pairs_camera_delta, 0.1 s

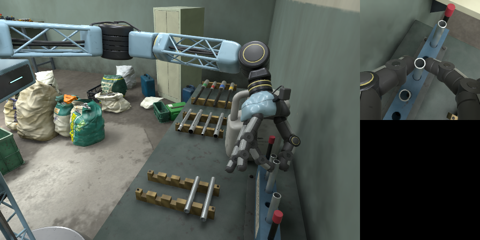R 226 100 534, 8 95 -30, -99 4 -13, 10, tips 0 -19 176, 30 95 176, 0 15 178, -30 103 174. Camera 1364, 0 -87 -49

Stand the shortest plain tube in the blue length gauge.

position x=+1 y=+7 z=+3 rotation rx=+5.5 ry=+4.0 rz=+3.0 grip=-10 thumb thumb_x=+0 thumb_y=+9 thumb_z=-3 index index_x=+0 index_y=+0 index_z=+0 middle middle_x=+0 middle_y=-15 middle_z=-6 ring ring_x=+0 ring_y=+6 ring_z=-4
